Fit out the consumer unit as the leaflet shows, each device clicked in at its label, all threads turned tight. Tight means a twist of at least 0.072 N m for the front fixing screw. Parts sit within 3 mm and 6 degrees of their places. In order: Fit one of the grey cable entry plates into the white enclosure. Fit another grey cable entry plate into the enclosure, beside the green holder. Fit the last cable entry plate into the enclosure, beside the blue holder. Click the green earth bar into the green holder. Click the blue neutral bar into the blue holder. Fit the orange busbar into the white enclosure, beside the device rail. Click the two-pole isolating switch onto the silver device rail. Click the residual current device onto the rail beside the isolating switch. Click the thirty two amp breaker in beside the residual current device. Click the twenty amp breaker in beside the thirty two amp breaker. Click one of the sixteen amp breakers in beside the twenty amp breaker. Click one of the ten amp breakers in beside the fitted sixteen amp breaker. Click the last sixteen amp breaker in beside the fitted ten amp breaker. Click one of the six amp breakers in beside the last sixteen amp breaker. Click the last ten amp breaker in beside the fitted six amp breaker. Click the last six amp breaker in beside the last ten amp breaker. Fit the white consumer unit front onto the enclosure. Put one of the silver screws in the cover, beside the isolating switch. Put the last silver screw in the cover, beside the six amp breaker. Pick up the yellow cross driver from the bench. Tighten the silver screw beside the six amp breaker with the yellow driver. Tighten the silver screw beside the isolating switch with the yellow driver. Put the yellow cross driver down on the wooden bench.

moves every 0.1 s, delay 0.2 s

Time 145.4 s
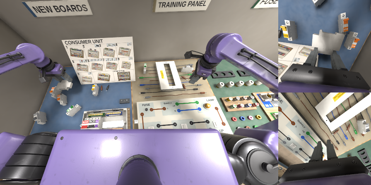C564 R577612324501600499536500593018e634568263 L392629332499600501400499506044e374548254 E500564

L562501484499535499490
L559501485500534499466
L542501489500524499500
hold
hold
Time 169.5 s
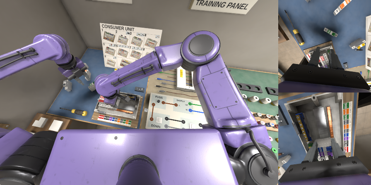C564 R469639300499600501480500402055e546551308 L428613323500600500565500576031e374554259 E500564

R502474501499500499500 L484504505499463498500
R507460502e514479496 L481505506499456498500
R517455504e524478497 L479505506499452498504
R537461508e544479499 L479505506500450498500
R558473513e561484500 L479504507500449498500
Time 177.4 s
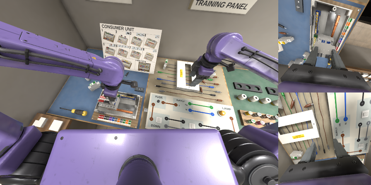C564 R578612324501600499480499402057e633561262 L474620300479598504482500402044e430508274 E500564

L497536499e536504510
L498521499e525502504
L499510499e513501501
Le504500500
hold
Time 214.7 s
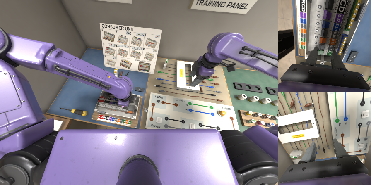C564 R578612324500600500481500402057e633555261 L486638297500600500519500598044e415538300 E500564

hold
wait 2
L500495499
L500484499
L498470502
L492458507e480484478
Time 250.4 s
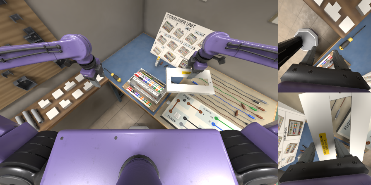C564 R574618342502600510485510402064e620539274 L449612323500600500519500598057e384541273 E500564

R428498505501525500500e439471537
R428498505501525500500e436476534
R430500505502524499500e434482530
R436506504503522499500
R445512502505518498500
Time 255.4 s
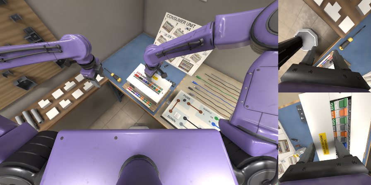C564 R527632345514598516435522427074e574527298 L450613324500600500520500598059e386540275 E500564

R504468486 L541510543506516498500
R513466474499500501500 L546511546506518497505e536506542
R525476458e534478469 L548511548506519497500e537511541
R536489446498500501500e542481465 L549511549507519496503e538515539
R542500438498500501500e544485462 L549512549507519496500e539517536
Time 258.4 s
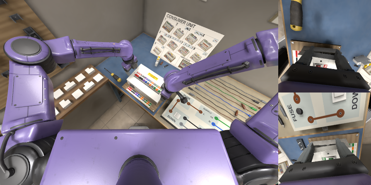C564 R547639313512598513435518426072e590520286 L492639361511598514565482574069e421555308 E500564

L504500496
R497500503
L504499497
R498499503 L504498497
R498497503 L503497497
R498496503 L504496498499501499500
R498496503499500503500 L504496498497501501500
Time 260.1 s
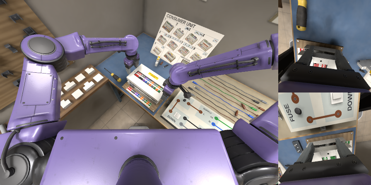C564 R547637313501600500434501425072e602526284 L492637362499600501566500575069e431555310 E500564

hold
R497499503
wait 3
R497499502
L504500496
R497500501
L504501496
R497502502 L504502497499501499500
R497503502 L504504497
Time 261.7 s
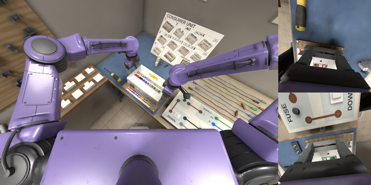C564 R547640313501600500434500425072e601527285 L492639362499600500566500575069e431557311 E500564

R497505502 L504506496
R497503502 L504505497
R497502502
L504502497
hold
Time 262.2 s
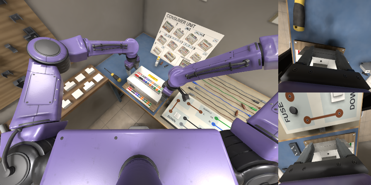C564 R547642313501600500434500425072e599528287 L492642362499600500566500575069e432558311 E500564

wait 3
R501497500 L501497499
R503491497 L498490501
R504476496 L496475503
R505463497500500500490 L493460502
R508454510e519491471 L483452494
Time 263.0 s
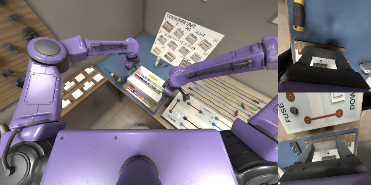C564 R548640312500600500434500425072e601526284 L492640362500600500566500575069e431556310 E500564

R511456526500500500475 L469452484
R516469548 L453463473e447474476
R518484564500500500486 L442475464e436481469
R520498572 L435484459
R520507573500500500492 L432488456
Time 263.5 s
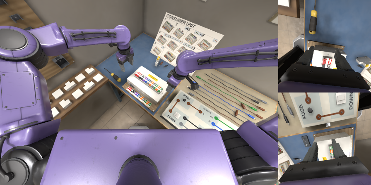C564 R553625325500600500434500425033e607526278 L479623356500600501566499575069e416546304 E500564

R518521563e490526533 L432488455
R515535551e490530534 L433488454
R510547532e492531530 L434488454
R505550518 L434489455
R501545507 L439490459
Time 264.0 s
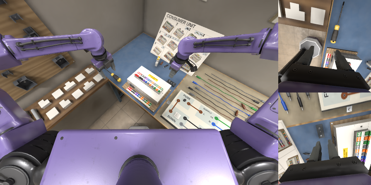C564 R560636350499600499434499425025e603536291 L449617336501600501566499575069e389544283 E500564

R500534502 L446491463
R499521500 L459493471
L471496479
L483498488499500500500
hold
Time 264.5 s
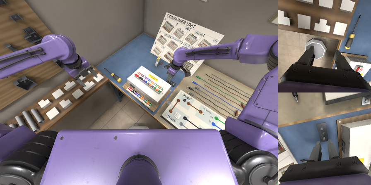C564 R560647351500600500434500425025e601542297 L431613324501600501567499575069e374555261 E500564

L497500498499500500500
hold
L500500500
hold
hold
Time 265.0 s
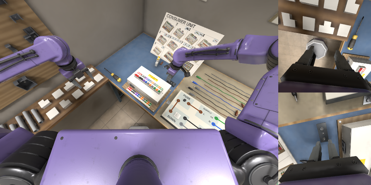C564 R560647351500600500434500425025e601542297 L429613322501600500566499575069e373557259 E500564

R502505499
R503510498
R503514498
R502513499
hold
hold
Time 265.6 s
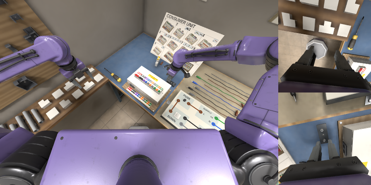C564 R561650350500600500434500425025e601544298 L429613322501600500566500575069e373557259 E500564

hold
R500500499500500500475
hold
hold
hold
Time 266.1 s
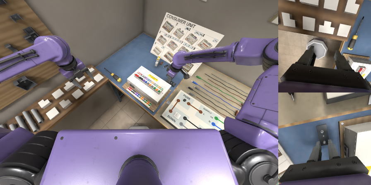C564 R561652350500600500434500425008e601544298 L429613322501600500566499575069e373557259 E500564

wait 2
R500489500
R500475500
R500456501e509482484
R498443500
R487436501
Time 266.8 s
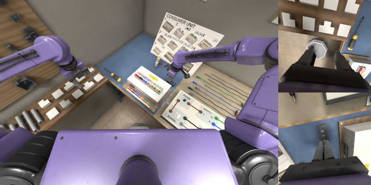C564 R561647350500600501434500425008e601541295 L429613322501600500566500575069e373557259 E500564

R473437502
R453452504e473479503
R437470506e460487515
R426487508e451495523
R422496508e445501525
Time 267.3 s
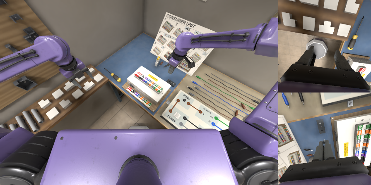C564 R551624351500600501434500425008e596531293 L429613322501600500566500575069e373557259 E500564

R421499508
R421500508
R421500507
R423503508
R431510507e447523513
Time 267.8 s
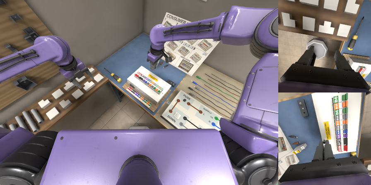C564 R520622355500600500434500425007e572533302 L429613322501600500566500575069e373557259 E500564

R443518506
R463523504
R481523502
R494517501
hold
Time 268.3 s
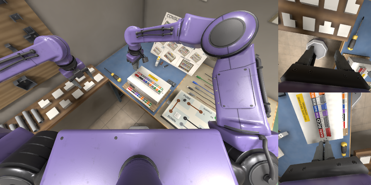C564 R496627357500600500434500425007e554541306 L429613322501600500566500575069e373557259 E500564

hold
R500500501500499500500
hold
hold
hold
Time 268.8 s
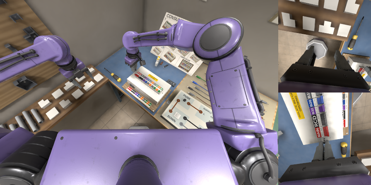C564 R495630357500600500434500424007e554543307 L429613322501600500566499575069e373557259 E500564

hold
R501501500
R500503500
R500506500
R500507500
R500507500
R500507500
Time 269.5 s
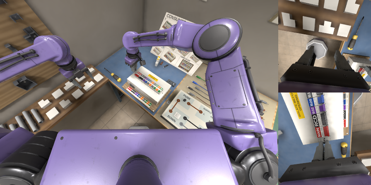C564 R495631357500600500435500424007e553543307 L429613322501600500566500575069e373557259 E500564

R500507500
R501507500
R501507500
R500507500
R500507500
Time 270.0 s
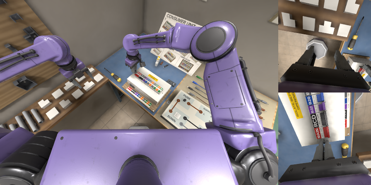C564 R495634357500600500434500424007e553545307 L429613322501600500566500575069e373557259 E500564

R500507500
R500506500
hold
R500500500
hold
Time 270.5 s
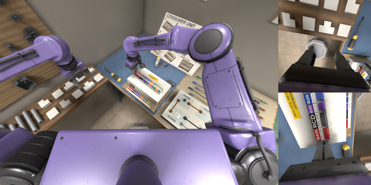C564 R495637357500600500434500424008e552546308 L429613322501600500566499575069e373557259 E500564

hold
hold
hold
hold
R500500500500500500510
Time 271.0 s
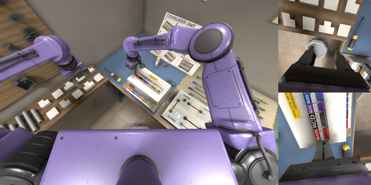C564 R495637357500600500435500424007e552546308 L429613322501600500566500575069e373557259 E500564

R501500500500500500508
hold
hold
R500498500
R500488500
R500476500
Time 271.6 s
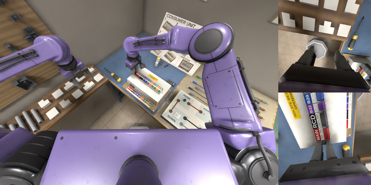C564 R495637357500600500435500424015e552546308 L429613322501600500566500575069e373557259 E500564

R503463500500497500500
R507457499500491500500
R518465497500479500500
R528479494500467500503e536490498
R536492492500458500500e544497501
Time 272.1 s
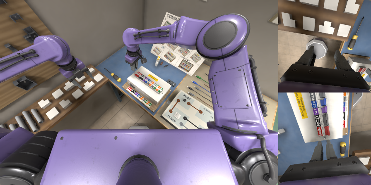C564 R497623357500600500441500419015e556539305 L429613322501600500566499575069e373557259 E500564

R539499493500455500500e546502501
R540501492499454500500e545505500
R539502492499454499500e544507498
R539502492500453499500e544509497
R539502492500453500500e544511495
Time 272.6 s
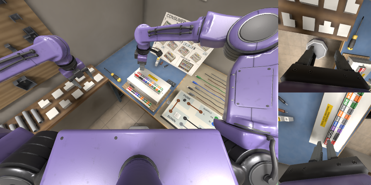C564 R512622354499600500500500400018e574539305 L429613322501600500566500575069e373557259 E500564

R539502492500454500500e543512493
R539502492500454500500e542514492
R539502492500454499500e540515490
R539502492500453499503
R539502492500453499500
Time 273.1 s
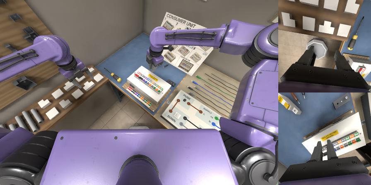C564 R528623351499600500561500421018e593544302 L429613322501600500566499575069e373557259 E500564

R539502492499453500500
R539502492500454500500
R539502492500454500500e535519482
R539502492500454500500e533520481
R539502492500453500500e531521480
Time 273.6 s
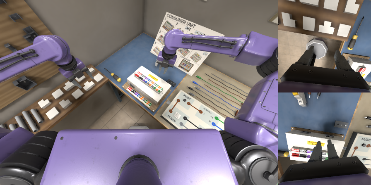C564 R544623347500600500597500476021e608550295 L429613322501600500566499575069e373557259 E500564

R539502492500453499500
R539503492500454499503
R538505492500454499500
R537509493500456500500
R532521494500461500500
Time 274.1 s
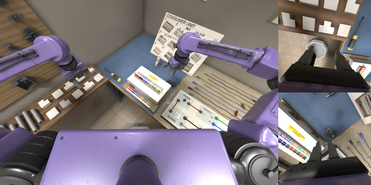C564 R562625344500600500588500547024e620558286 L429613322501600500566499575069e373557259 E500564

R526535495499469500500
R517546496499479500500e508523493
R509550498
R503544499500495500500
R501533500
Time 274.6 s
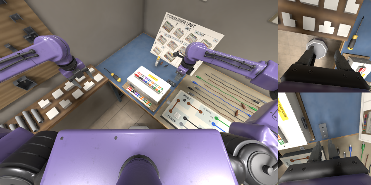C564 R570638342500600499567501574024e625566281 L429613322501600500566500575069e373557259 E500564

R500519500
hold
hold
hold
hold
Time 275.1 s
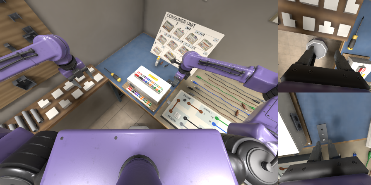C564 R570646342500600500566500575024e624568282 L429613322501600500566500575069e373556259 E500564

R500505500
R499511500
R499514499
R500513500501500500500
R500508500
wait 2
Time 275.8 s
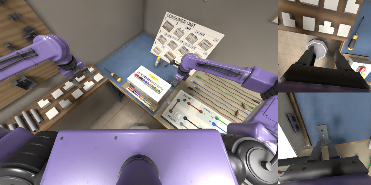C564 R570650342500600500566500575024e624569283 L429613322501600500566500575069e373556259 E500564

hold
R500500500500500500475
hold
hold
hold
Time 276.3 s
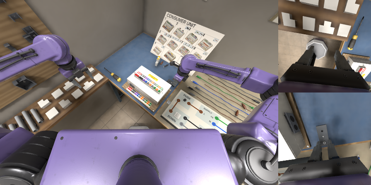C564 R570651342500600500566500575008e624570283 L429613322501600500566500575069e373556259 E500564

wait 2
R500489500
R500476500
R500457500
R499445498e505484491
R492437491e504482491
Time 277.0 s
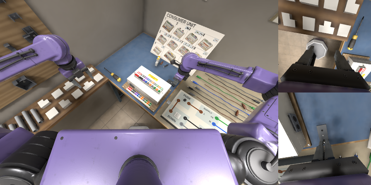C564 R570642342500600501566500575008e625567282 L429613322501600500566500575069e373556259 E500564

R483438483e502480493
R469451469e498481498
R457468458e495484503
R449486450
R448498448
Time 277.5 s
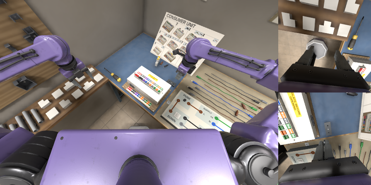C564 R562623334500600501566499575007e625560279 L429613322501600500566500575069e373556259 E500564

R453509454
R461519461
R474524474
R486523485
R495516495
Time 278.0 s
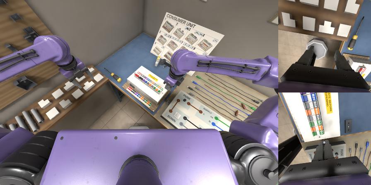C564 R544627317500600501566499575007e621557285 L429613322501600500566500575069e373557259 E500564

hold
hold
R500500500
hold
hold
hold
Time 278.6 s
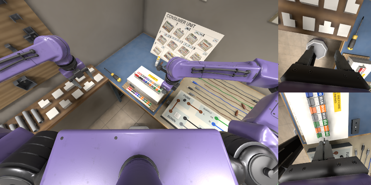C564 R543631315500600500566500575007e620559286 L429613322501600500566500575069e373557259 E500564

R500501500
R500503500
R500505499
R500506499
R500507499
R500507500e499507502
R500507500
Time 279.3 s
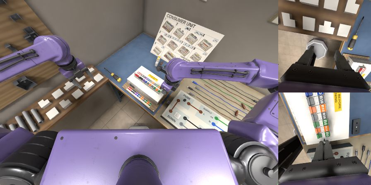C564 R543632315500600500566500575007e620559287 L429613322501600500566500575069e373557259 E500564

R500507500500501500500
R501507500
R500507500
R500507500
R500507500
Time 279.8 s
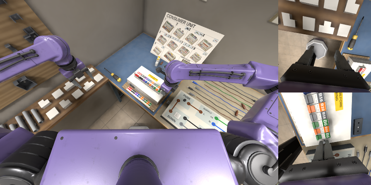C564 R543635315500600500566500575007e620562287 L429613322501600500566500575069e373557259 E500564

hold
R500500500
hold
hold
hold
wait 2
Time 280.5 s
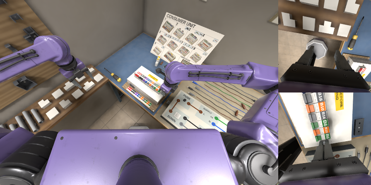C564 R543637315500600500566500575007e620562288 L429613322501600500566500575069e373557259 E500564

R500500499500500500510 L505503510
R500498499500500500509 L511506521500500500495
R500490499 L519510537
R501478501 L525513550500500500495
R503465502 L530516560
R509457503 L533519565501500500496e544488562
R526458506 L534521566e547498560
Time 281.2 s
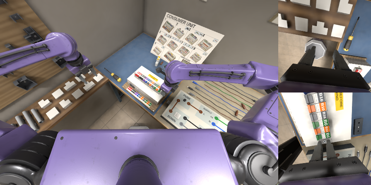C564 R543632315500600501566500575016e620559286 L435617334501600499566500575059e382548274 E500564

R545464511 L533525564e547508556
R561473514 L529534555
R567480515499500500500 L524543544
R564485514 L516551528
R555487513 L508552516501500500497
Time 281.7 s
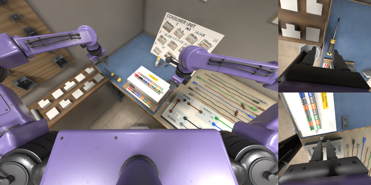C564 R557618319499600501566500575016e630559271 L447627359501600499566501575055e401550297 E500564

R542490510 L502545507
R530493507 L500534502
R517497504 L500519501e500511502
hold
R503500500 L500502500
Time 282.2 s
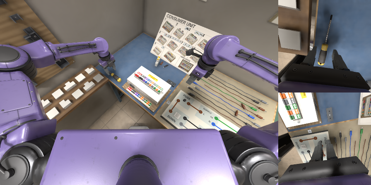C564 R577613323499600500566500575016e634563261 L451645365500600499566500575052e406558302 E500564

hold
hold
hold
L499510501500502500500
L498519502501503500500
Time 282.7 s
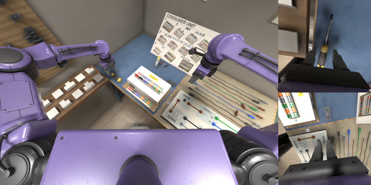C564 R578612323500600500566500575016e634563261 L451646365501600500566500575052e406559302 E500564

L498526502
L498525501
L499517500
hold
L500502500
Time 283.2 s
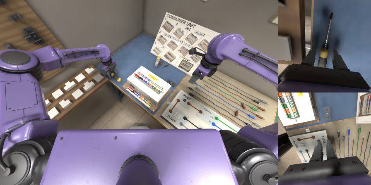C564 R578613323500600500566500575016e634563261 L450655365501600500568500573052e407563304 E500564

hold
L500500500500500500460
L500500500500500500460
L500500500500500500460
hold
hold
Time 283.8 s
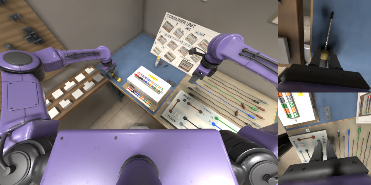C564 R578613323500600500566500575016e634563261 L450655366501600500568499573026e407563304 E500564

hold
R491494501498503501503 L500488500
R481488503496507503508 L500475500
R468479506493513506500 L500456500e493481493
R458473508491517509507e485481530 L499444499e492476490
R450467510490520512500 L501432499499499500500e493473489
R445464511490522514507 L504427497498498498500
